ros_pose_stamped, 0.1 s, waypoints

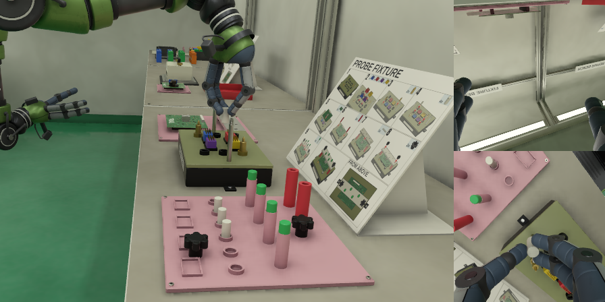R 503 -109 161, 0 0 -100, -78 63 0, 4, tips 0 -10 146, 12 11 147, -12 11 146. L 148 365 79, 91 27 31, -33 94 13, 126, tips 0 75 145, 12 -74 147, -12 -74 147. Base. Camera 355 -961 325, 17 94 -28, 99 -16 6
right_pose: {position: {x: 0.5029, y: -0.1095, z: 0.1613}, orientation: {x: 0.433, y: -0.902, z: -0.002, w: 0.002}}
right_gripper: {position: 0.0041}
right_thumb: {thumb_x: 0.0000, thumb_y: -0.0101, thumb_z: 0.1456}
right_index: {index_x: 0.0115, index_y: 0.0111, index_z: 0.1466}
right_middle: {middle_x: -0.0115, middle_y: 0.0112, middle_z: 0.1460}
left_pose: {position: {x: 0.1478, y: 0.3651, z: 0.0794}, orientation: {x: -0.044, y: 0.587, z: 0.173, w: 0.789}}
left_gripper: {position: 0.1261}
left_thumb: {thumb_x: 0.0000, thumb_y: 0.0751, thumb_z: 0.1455}
left_index: {index_x: 0.0115, index_y: -0.0740, index_z: 0.1466}
left_middle: {middle_x: -0.0115, middle_y: -0.0740, middle_z: 0.1466}
base: {forward: 0.0000, left: 0.0000, turn_left: 0.000}

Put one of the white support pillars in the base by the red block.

right_pose: {position: {x: 0.5401, y: 0.0224, z: 0.1442}, orientation: {x: 0.424, y: -0.906, z: -0.011, w: 0.002}}
right_gripper: {position: 0.0006}
right_thumb: {thumb_x: 0.0000, thumb_y: -0.0065, thumb_z: 0.1441}
right_index: {index_x: 0.0115, index_y: 0.0071, index_z: 0.1453}
right_middle: {middle_x: -0.0115, middle_y: 0.0100, middle_z: 0.1456}
left_pose: {position: {x: 0.1479, y: 0.3654, z: 0.0792}, orientation: {x: -0.043, y: 0.588, z: 0.173, w: 0.789}}
left_thumb: {thumb_x: 0.0000, thumb_y: 0.0752, thumb_z: 0.1454}
left_index: {index_x: 0.0115, index_y: -0.0741, index_z: 0.1465}
left_middle: {middle_x: -0.0115, middle_y: -0.0741, middle_z: 0.1465}
base: {forward: 0.0004, left: 0.0000, turn_left: 0.000}
